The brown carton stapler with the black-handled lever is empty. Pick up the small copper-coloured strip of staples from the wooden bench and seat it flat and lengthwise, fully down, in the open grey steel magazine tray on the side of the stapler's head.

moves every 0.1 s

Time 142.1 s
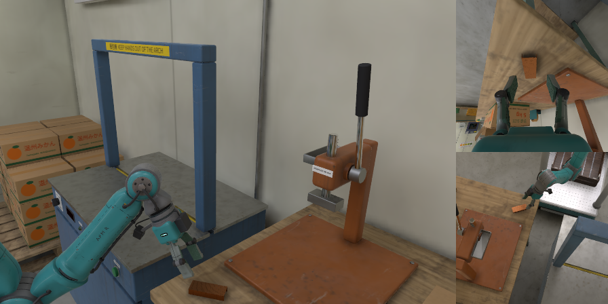C519 R481631417545589490524498597056

R501507498500501501500
R504515496499501502500
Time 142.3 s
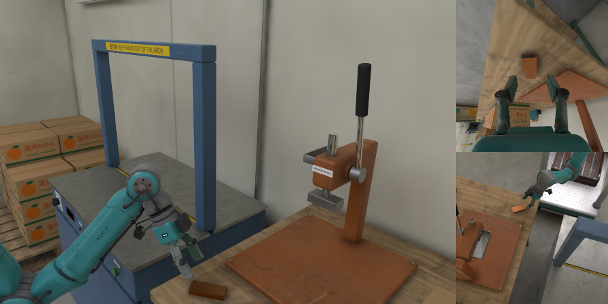C519 R482632416545589490524498597056

R505519496499500502500
R504519496
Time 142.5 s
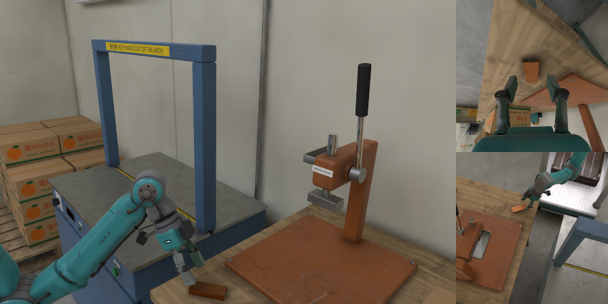C519 R483637416543590489525500597056

R502516497500500501500
R501511498
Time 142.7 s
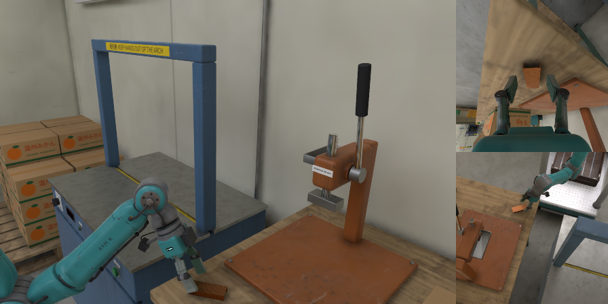C519 R484641415542590489525500597056

R500505499
hold
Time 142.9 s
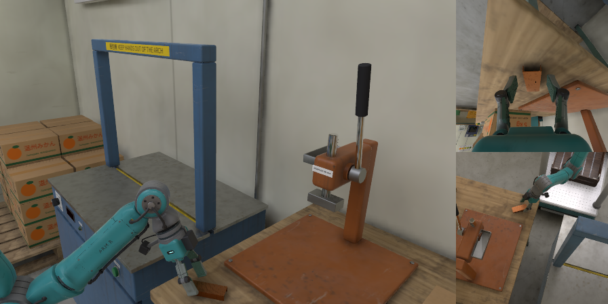C519 R484642415542590489525500597056

hold
R499499500500500500460
R499499500500500500460
R499499500500500500460
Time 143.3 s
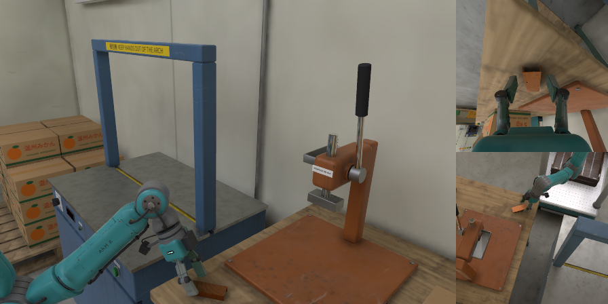C519 R484642415542590489525500597056

hold
R500499499500500500460
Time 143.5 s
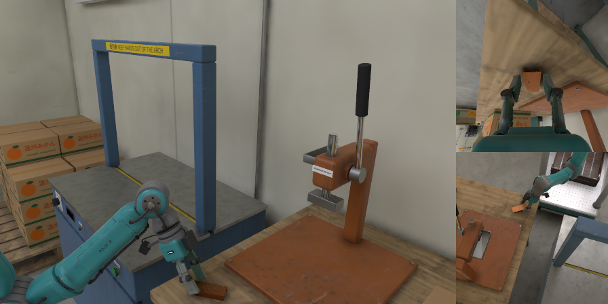C519 R484642415542590489525500597033

R500498499500500500467
hold
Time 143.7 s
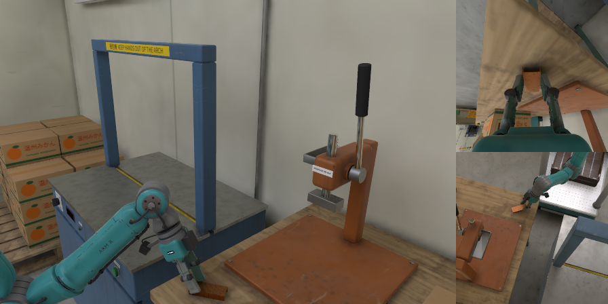C519 R484642415542590489525500597032

hold
R499499500
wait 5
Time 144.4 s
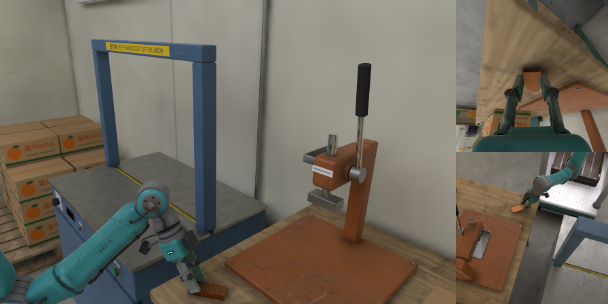C519 R484642415542590489525500597032

R500487500501500496500
R502474501501499493500
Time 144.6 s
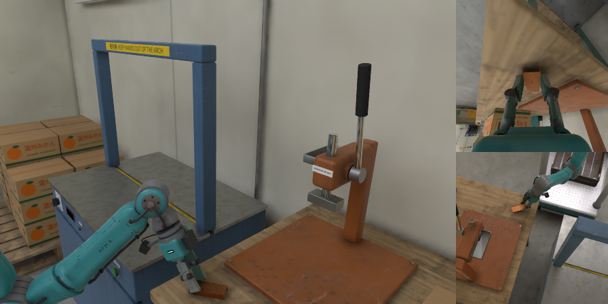C519 R484640415544589490525499597032

R506462504501496493500
R512454508501493493500
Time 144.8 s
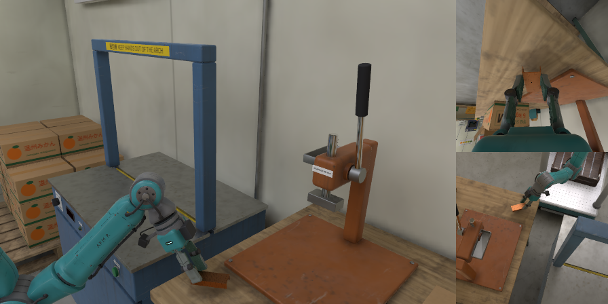C519 R485635416548587491523498597032

R519449514501487494500
R524448518500482494500
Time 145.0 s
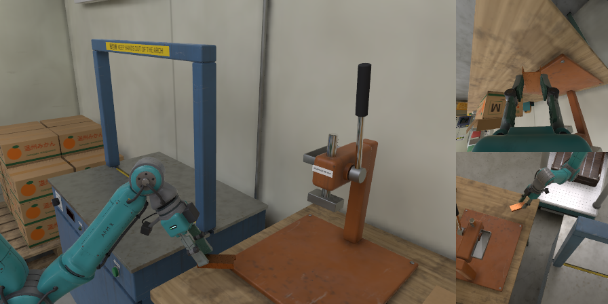C519 R490622419554584497513496599032

R527448520499481494500
R528449521499481494500
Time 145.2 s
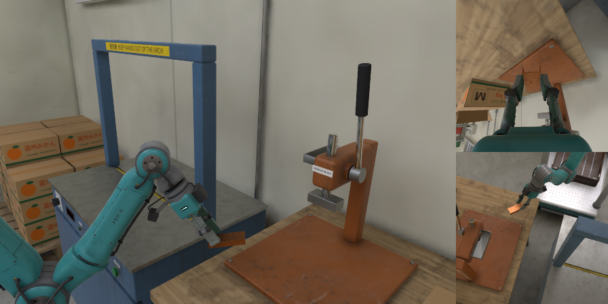C519 R496611424557582504498496600032

R528449520498481493500
R527449520498482493500
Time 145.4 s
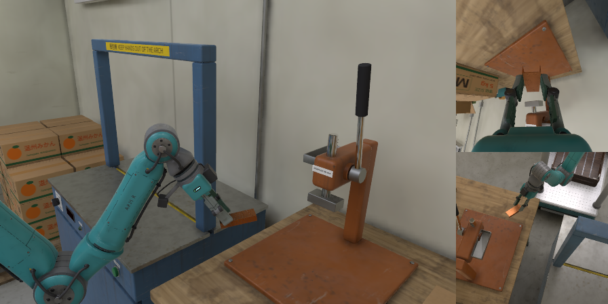C519 R502600428560579511483499599032

R527449520498483493500
R527448520498484493500
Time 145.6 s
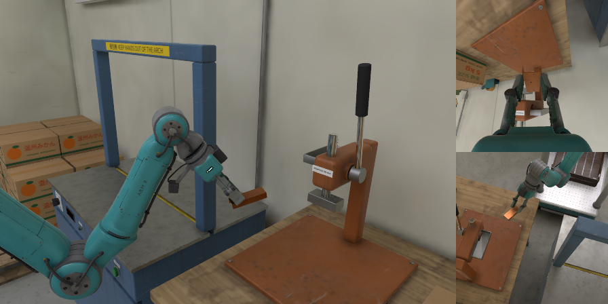C519 R508589433562577518471502596032

R527448520497485493500
R527449520496485494500
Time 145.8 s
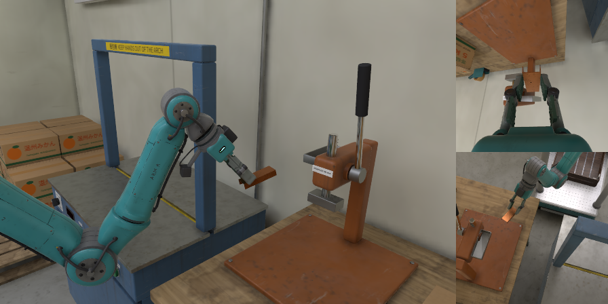C519 R515578437563574523460505591032

R529451520496484497500
R533455520495484499500
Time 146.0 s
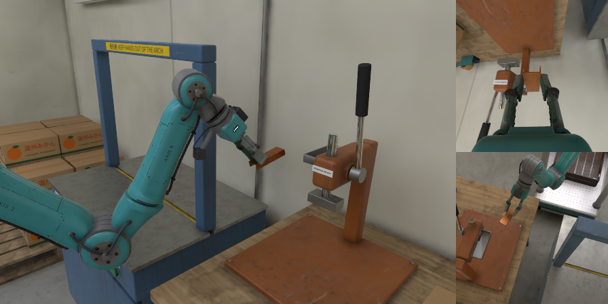C519 R521567442561574528449510586032

R540463519494486503500
R545471519494489507500
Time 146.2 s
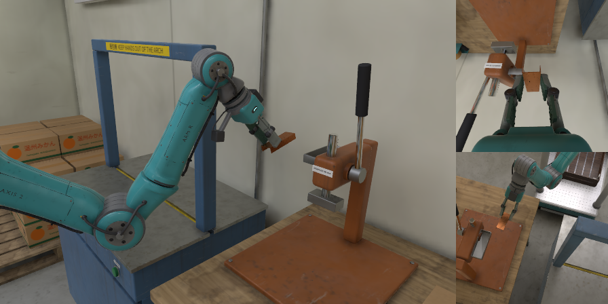C519 R527560445558575531442512580032

R547482516495494509500
R548491514496499509500
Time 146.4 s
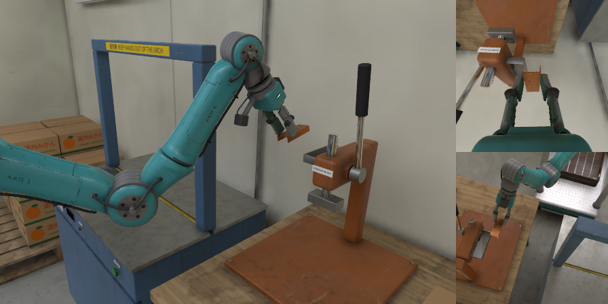C519 R541555450548582531434511575032

R544498511497500509500
R536502508497501509500
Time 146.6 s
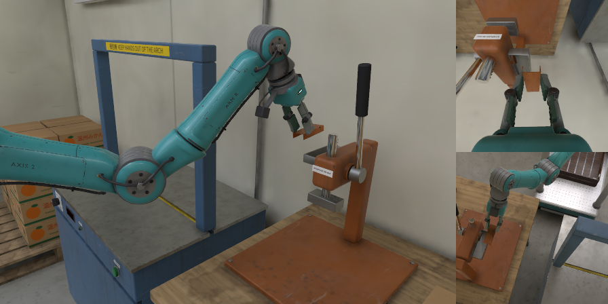C519 R551554453542586528433508574032

R530504505497501509500
R522503504497501509500
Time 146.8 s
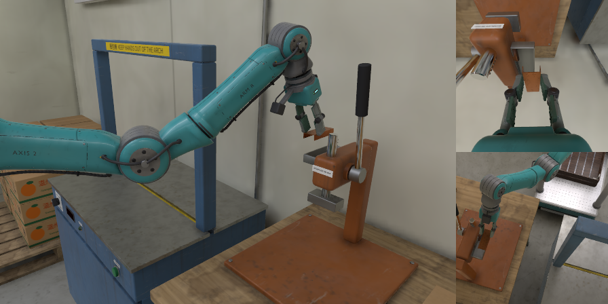C519 R558555455535590526433504574032

R516502502497501509500
R510502501497501507500
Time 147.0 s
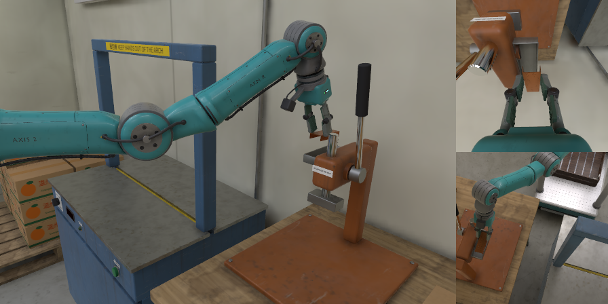C519 R562556456528593524433501574032

R503501500
hold
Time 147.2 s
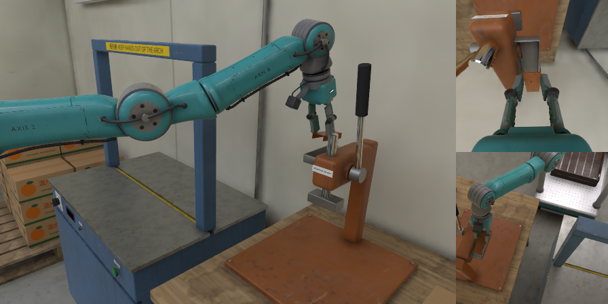C519 R563556456526594523433500574032

R499501500500500500500
hold
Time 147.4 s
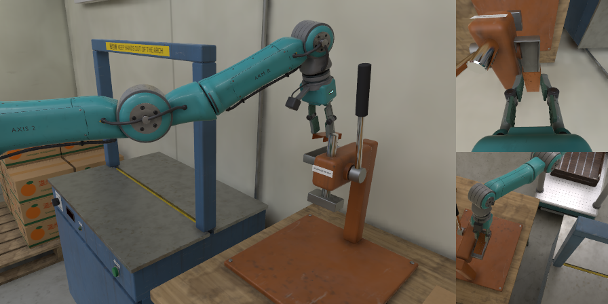C519 R563556456526594523433500574032

hold
R500509498
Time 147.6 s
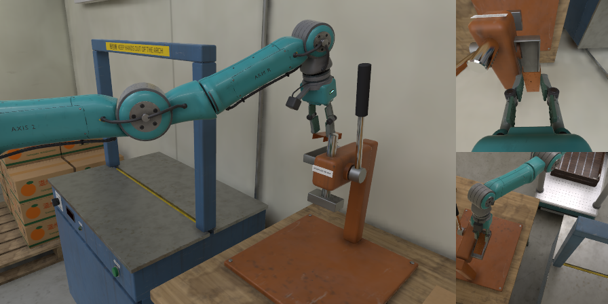C519 R563556456526594523433500574032

R501518497
R501519498
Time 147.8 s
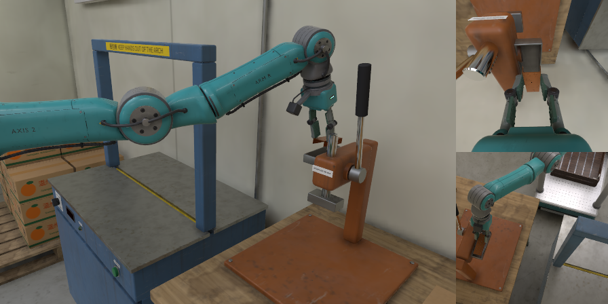C519 R564561455526594523433500574032

R499514499
R498511500
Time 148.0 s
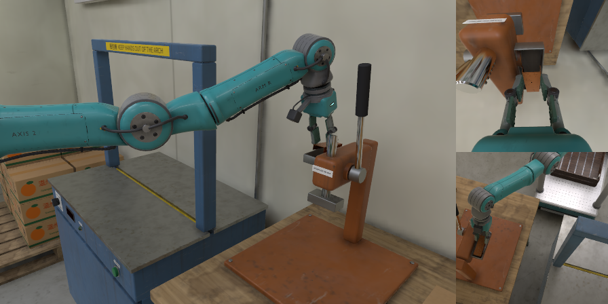C519 R564564455526594523433500574032

R498509500
R499505500
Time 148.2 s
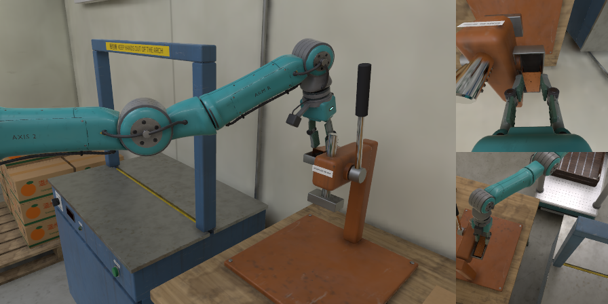C519 R564567455526594523433500574032

hold
R498498499
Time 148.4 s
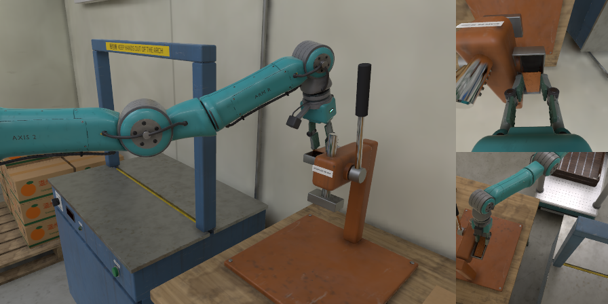C519 R564567455526594523433500574032

hold
hold
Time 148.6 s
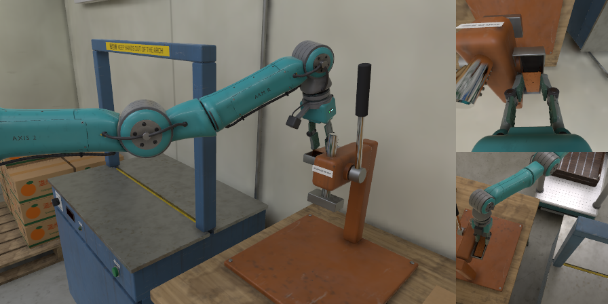C519 R564567455526594523433500574032

hold
hold
R498498500
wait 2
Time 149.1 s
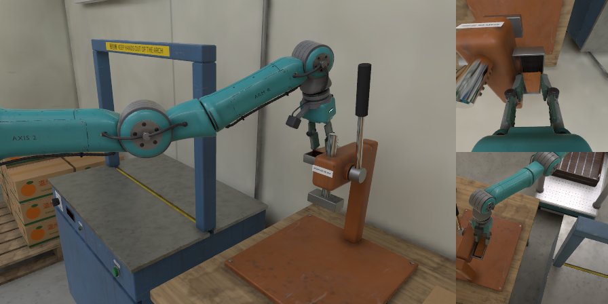C519 R564567455526594523433500574032

hold
R498498500500500500510
R498498500500500500504
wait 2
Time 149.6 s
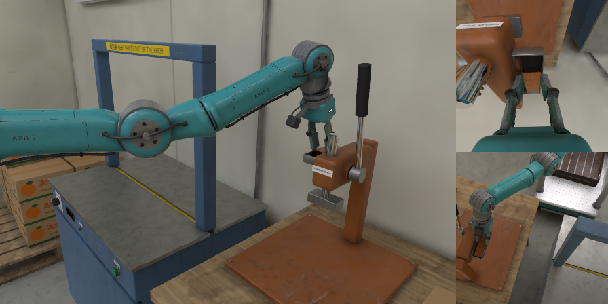C519 R564567455526594523433500574033

hold
hold
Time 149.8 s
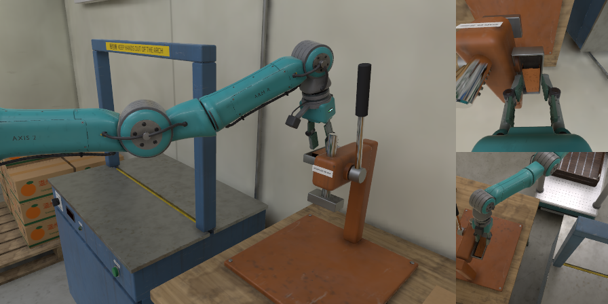C519 R564567455526594523433500574036

R498495499
R497488499
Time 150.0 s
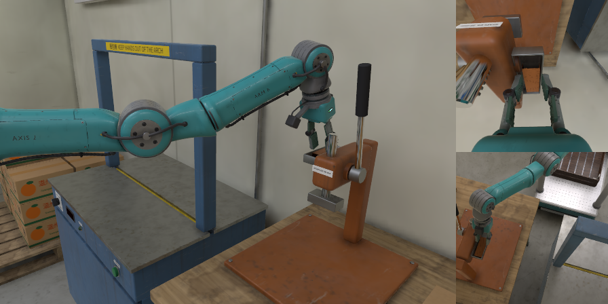C519 R564567455526594523433500574036

R494479499
R489472499
